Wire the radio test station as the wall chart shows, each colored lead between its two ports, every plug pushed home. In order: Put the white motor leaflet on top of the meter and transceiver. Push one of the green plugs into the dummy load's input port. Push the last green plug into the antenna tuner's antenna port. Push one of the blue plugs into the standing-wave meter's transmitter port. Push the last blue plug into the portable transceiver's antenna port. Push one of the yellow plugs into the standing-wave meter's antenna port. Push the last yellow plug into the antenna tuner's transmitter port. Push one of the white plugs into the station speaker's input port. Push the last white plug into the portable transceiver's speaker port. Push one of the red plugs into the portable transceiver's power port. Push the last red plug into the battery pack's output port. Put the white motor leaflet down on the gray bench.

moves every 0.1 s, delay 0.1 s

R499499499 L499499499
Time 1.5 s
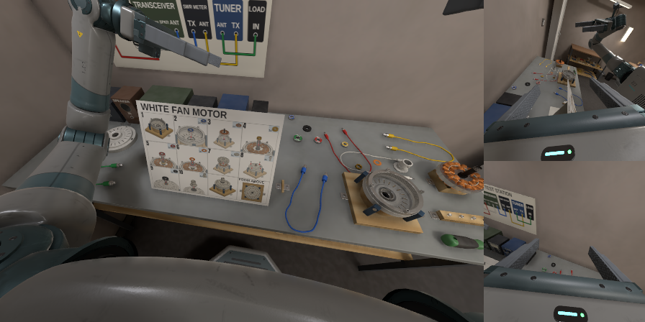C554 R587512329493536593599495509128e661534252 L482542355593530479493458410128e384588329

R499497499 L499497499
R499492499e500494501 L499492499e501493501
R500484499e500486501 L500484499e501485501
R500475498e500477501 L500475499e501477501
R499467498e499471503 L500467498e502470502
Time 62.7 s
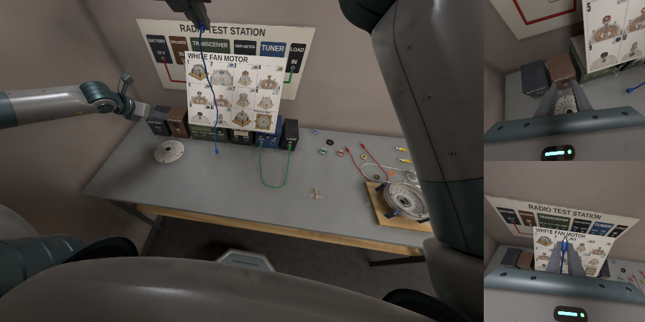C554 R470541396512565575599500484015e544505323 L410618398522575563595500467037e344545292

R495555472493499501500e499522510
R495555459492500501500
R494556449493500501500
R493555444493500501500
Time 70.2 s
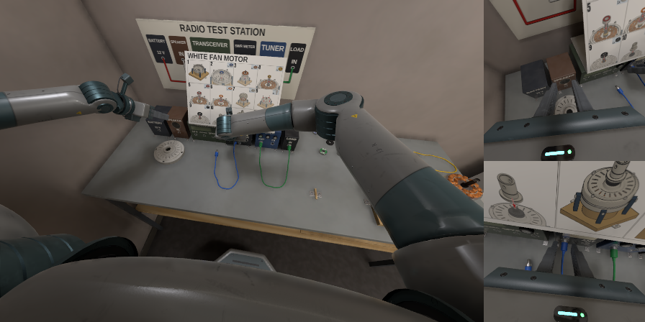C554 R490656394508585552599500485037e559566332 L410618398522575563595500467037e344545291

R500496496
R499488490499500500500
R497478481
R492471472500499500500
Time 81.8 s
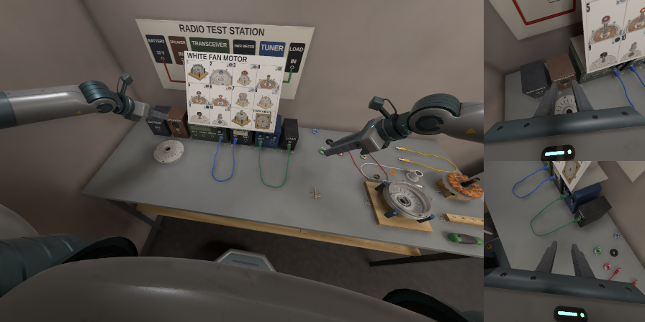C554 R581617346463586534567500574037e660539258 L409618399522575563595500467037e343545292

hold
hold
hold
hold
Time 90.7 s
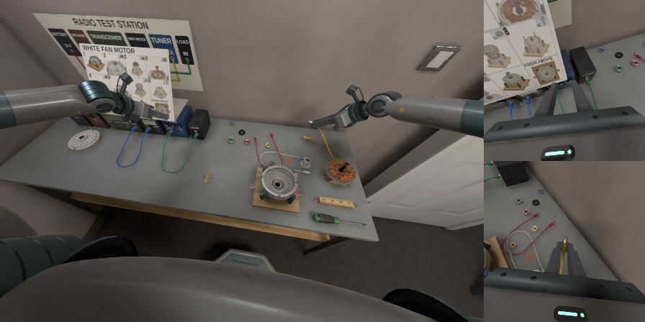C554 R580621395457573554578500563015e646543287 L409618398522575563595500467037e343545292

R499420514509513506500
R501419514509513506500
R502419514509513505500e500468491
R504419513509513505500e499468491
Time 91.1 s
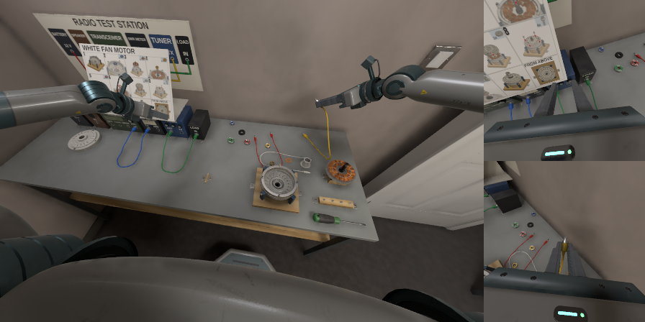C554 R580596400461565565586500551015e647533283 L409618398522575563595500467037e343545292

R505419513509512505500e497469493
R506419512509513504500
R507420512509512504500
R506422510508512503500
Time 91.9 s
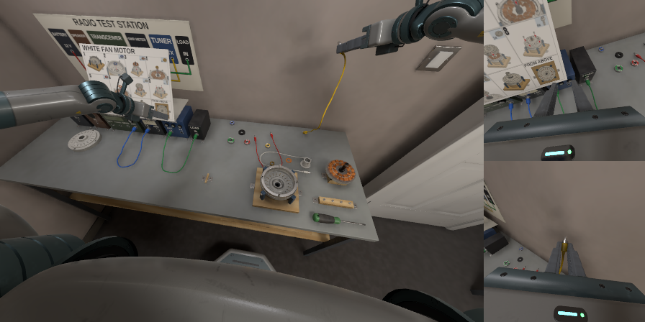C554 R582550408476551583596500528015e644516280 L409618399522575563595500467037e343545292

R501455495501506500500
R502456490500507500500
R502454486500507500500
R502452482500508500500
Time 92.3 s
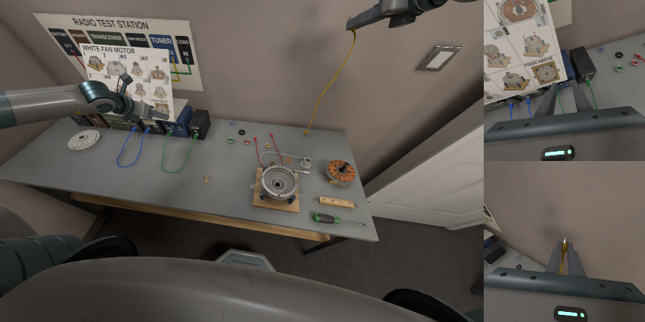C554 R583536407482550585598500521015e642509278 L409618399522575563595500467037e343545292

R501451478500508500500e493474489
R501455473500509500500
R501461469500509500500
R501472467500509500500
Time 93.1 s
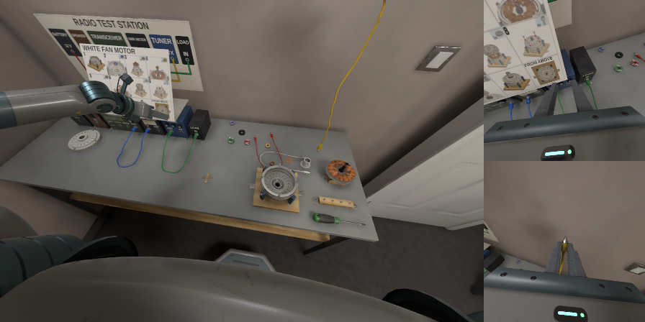C554 R583516391497550587600500504015e641498269 L409618399522575563595500467037e343545292

R500498466500509500500e500490486
R501499467500509500500e500491489
R502500470500509500500e499492491
R502500474500508500500e497492494
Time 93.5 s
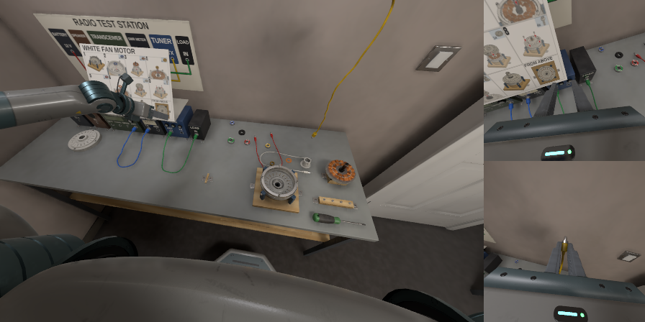C554 R583516381505549587600500494015e642495265 L409618399522575563595500467037e343545292

R503500478500508500500
R502499482499507500500
R502499486499506500500
hold
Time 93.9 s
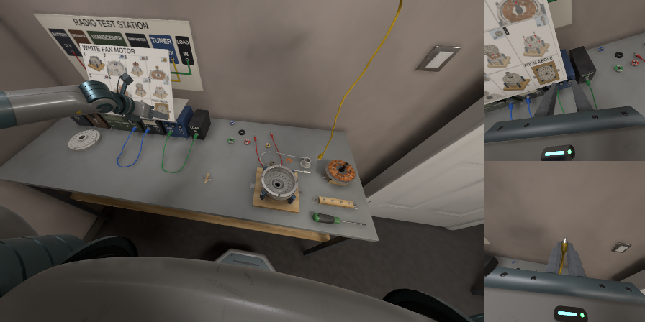C554 R583516375512550586599500486015e641493263 L409618399522575563595500467037e343545292

hold
hold
hold
hold
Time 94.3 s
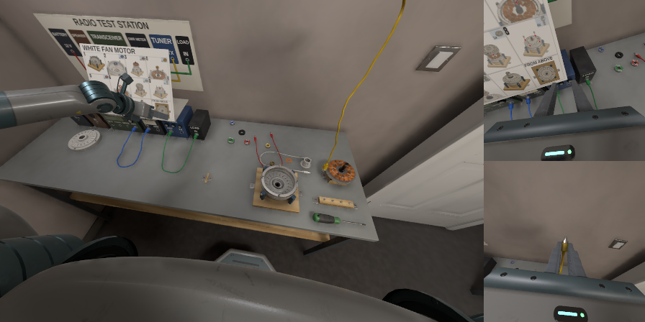C554 R584516373514550585599500484015e640492263 L409618399522575563595500467037e343545292

hold
hold
hold
hold
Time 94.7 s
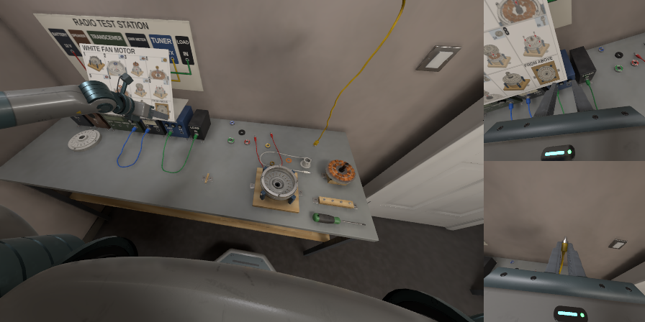C554 R583516373514550585599500484015e640492263 L409618399522575563595500467037e343545292

hold
hold
hold
hold
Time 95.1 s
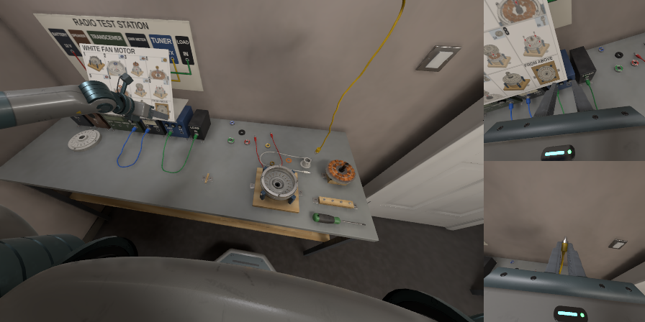C554 R583516373514550585599500484015e640492263 L409618399522575563595500467037e343545292

hold
hold
hold
hold
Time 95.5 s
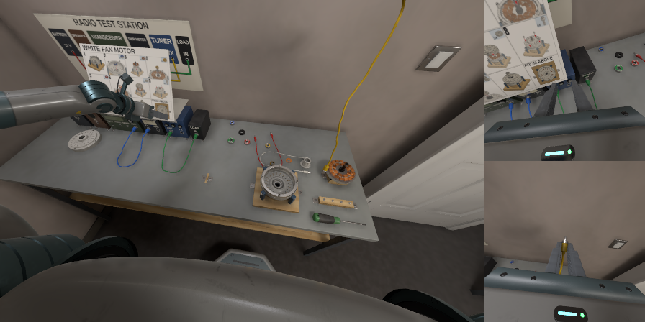C554 R583516373514550585599500484015e640492263 L409618399522575563595500467037e343545292

hold
hold
hold
hold
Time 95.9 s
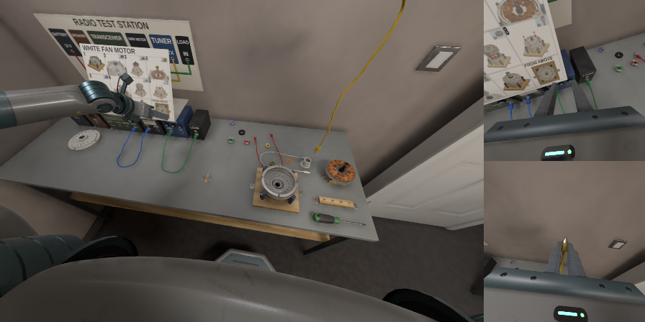C554 R583516373514550585599500484015e640492263 L409618399522575563595500467037e343545292

hold
hold
hold
hold
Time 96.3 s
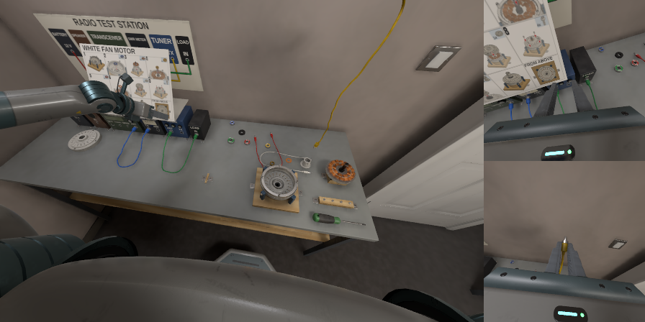C554 R583516373514550585599500484015e640492263 L409618399522575563595500467037e343545292

hold
hold
hold
hold
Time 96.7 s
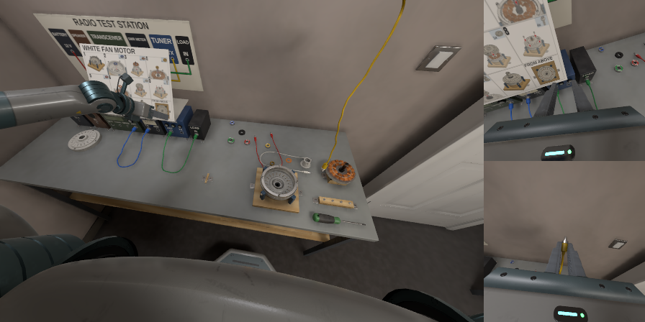C554 R583516373514550585599500484015e640492263 L409618399522575563595500467037e343545292

hold
hold
hold
hold
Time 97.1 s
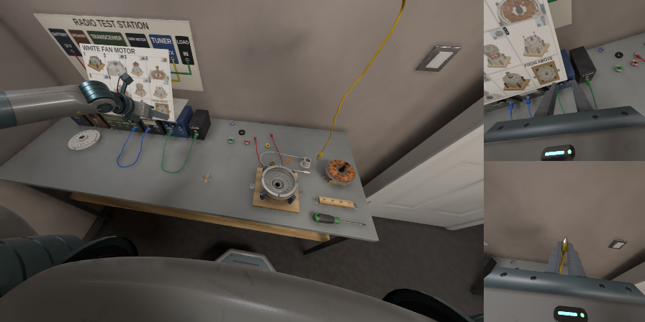C554 R583516373514550585599500484015e640492263 L409618399522575563595500467037e343545292

hold
hold
hold
hold
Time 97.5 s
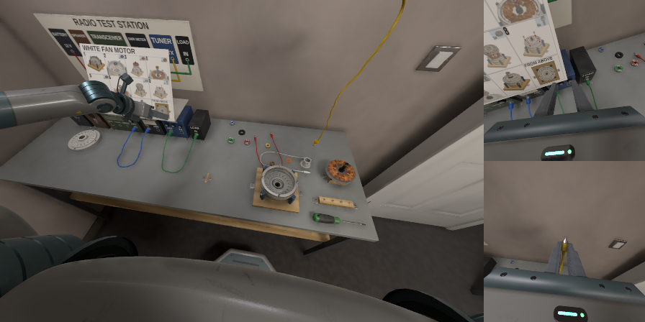C554 R583516373514550585599500484015e640492263 L409618399522575563595500467037e343545292

hold
hold
hold
hold
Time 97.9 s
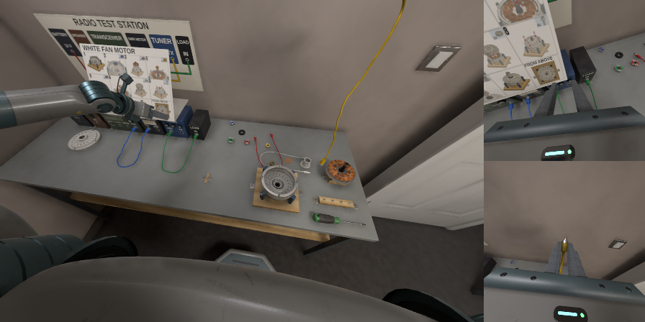C554 R583516373514550585599500484015e640492263 L409618399522575563595500467037e343545292

hold
hold
hold
hold
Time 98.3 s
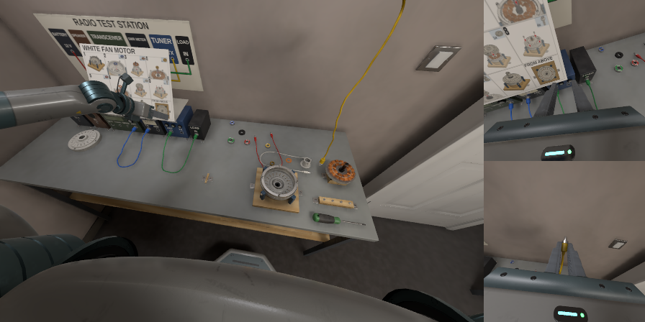C554 R583516373514550585599500484015e640492263 L409618399522575563595500467037e343545292

hold
hold
hold
hold
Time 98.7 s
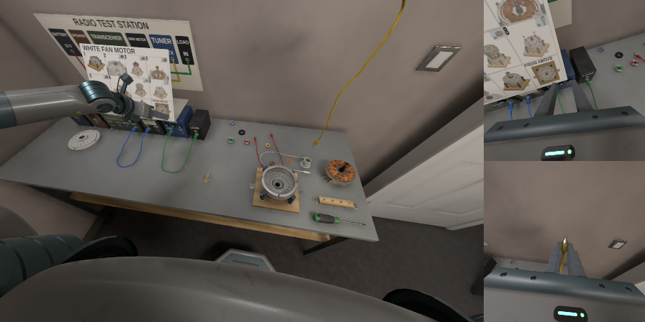C554 R583516373514550585599500484015e640492263 L409618399522575563595500467037e343545292

hold
hold
hold
hold
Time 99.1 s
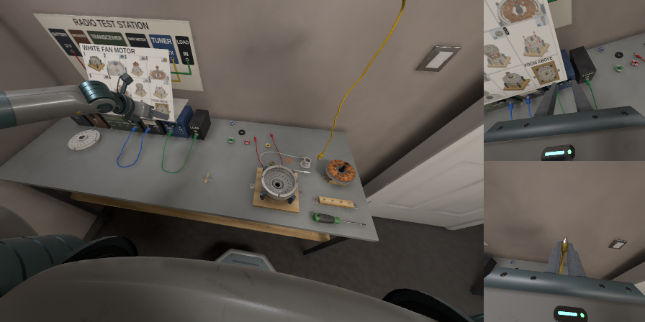C554 R583516373514550585599500484015e640492263 L409618399522575563595500467037e343545292

hold
hold
hold
hold
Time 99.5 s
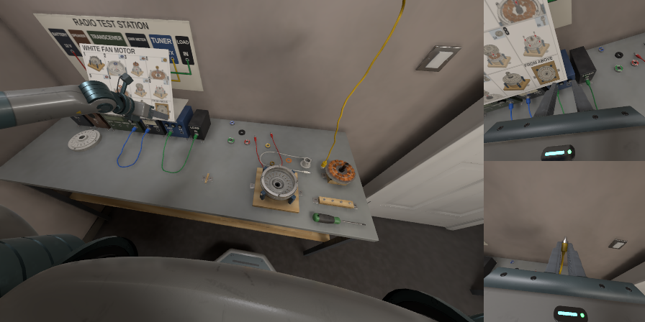C554 R583516373514550585599500484015e640492263 L409618399522575563595500467037e343545292

hold
hold
hold
hold
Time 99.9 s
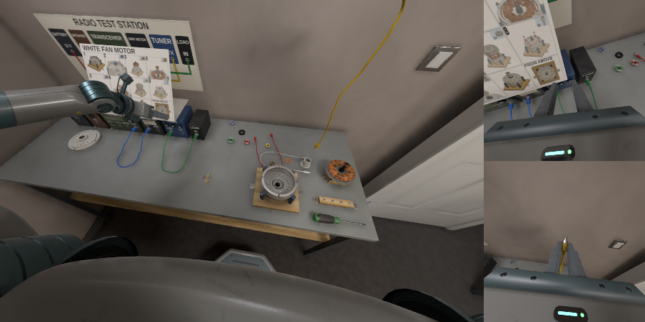C554 R583516373514550585599500484015e640492263 L409618399522575563595500467037e343545292

hold
hold
hold
hold
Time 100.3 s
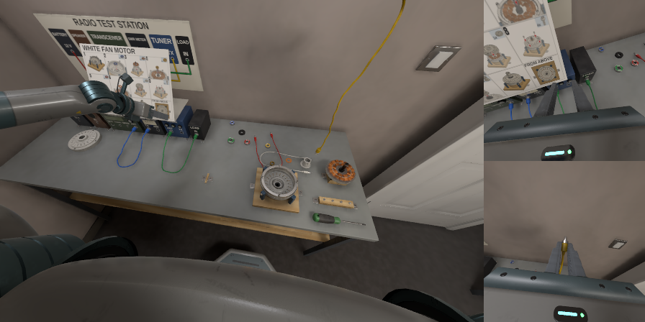C554 R583516373514550585599500484015e640492263 L409618399522575563595500467037e343545292

hold
hold
hold
hold
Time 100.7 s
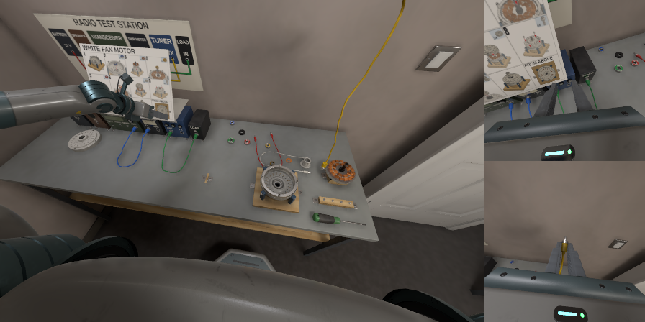C554 R583516373514550585599500484015e640492263 L409618399522575563595500467037e343545292

hold
hold
hold
hold
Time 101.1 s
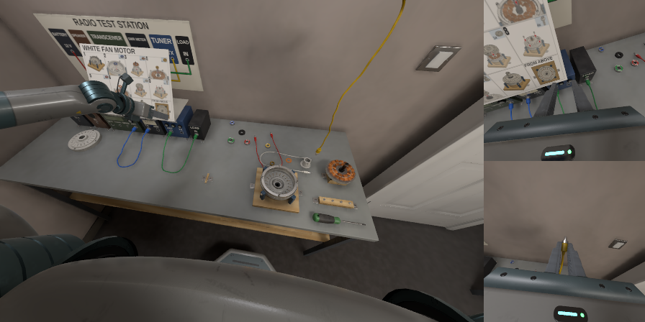C554 R583516373514550585599500484015e640492263 L409618399522575563595500467037e343545292

hold
hold
hold
hold
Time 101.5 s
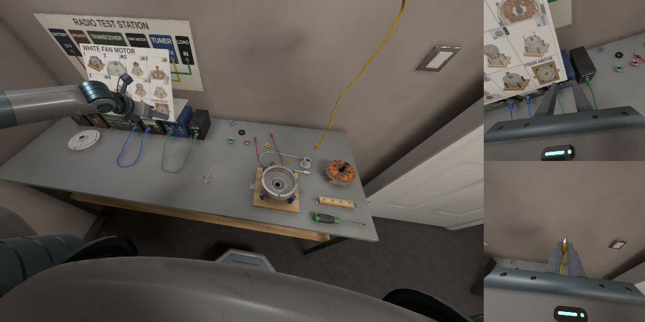C554 R583516373514550585599500484015e640492263 L409618399522575563595500467037e343545292

hold
hold
hold
hold
